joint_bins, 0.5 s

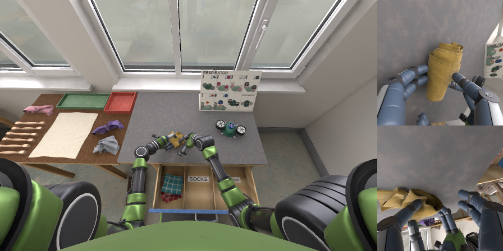R joints -23 -5 101 16 -50 -142, 451 58 791, -8 65 -76, -99 4 14, 69, tips 0 -44 145, 12 43 147, -12 43 147. L joints 5 -15 102 81 -51 93, 496 105 796, 46 -46 -76, 53 -54 65, 46, tips 0 32 145, 12 -31 146, -12 -31 146. Torso joints 609. Base. Head 0 57. Camera 102 0 1601, 54 0 -84, 0 -100 0

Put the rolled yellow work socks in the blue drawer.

128 128 128 128 128 128 141 128 127 129 128 128 128 128 128 128 123 132 125 127 133 130 94 128 128 128 128 128 128 128 128 128 128 128 128 128 128 128
